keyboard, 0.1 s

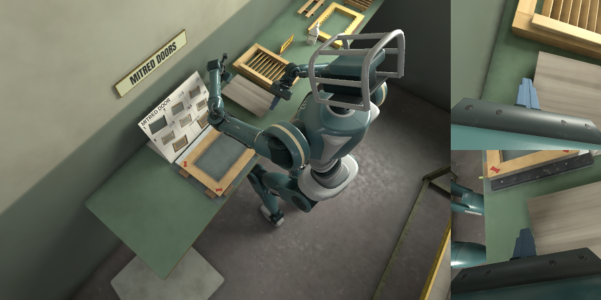R 259 1093 788, -37 79 -49, -79 0 61, 0. L 23 1093 975, 31 87 39, 79 0 -61, 0. Base. Camera 1131, 1 90 44, 100 -1 0

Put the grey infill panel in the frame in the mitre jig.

-
